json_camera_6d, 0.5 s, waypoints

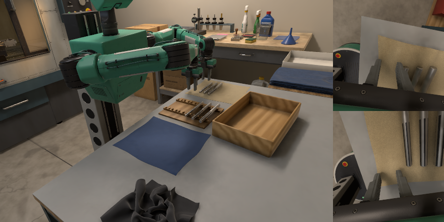R 147 -134 1245, 6 88 47, 82 22 -53, 31. L 250 -209 1365, 7 88 48, 82 23 -53, 30. Base. Camera 514, -6 -88 -48
{"right": {"position": [0.147, -0.134, 1.245], "rotation": [0.572, -0.416, 0.707, 0.817, 0.222, -0.532], "gripper": 0.031}, "left": {"position": [0.250, -0.209, 1.365], "rotation": [0.574, -0.423, 0.701, 0.816, 0.226, -0.532], "gripper": 0.030}, "base": [0.000, 0.000, 0.000]}

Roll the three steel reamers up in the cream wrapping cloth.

{"right": {"position": [0.148, -0.120, 1.252], "rotation": [0.572, -0.416, 0.707, 0.818, 0.220, -0.532], "gripper": 0.031}, "left": {"position": [0.251, -0.196, 1.372], "rotation": [0.574, -0.424, 0.700, 0.816, 0.225, -0.533], "gripper": 0.030}, "base": [0.000, 0.000, 0.000]}
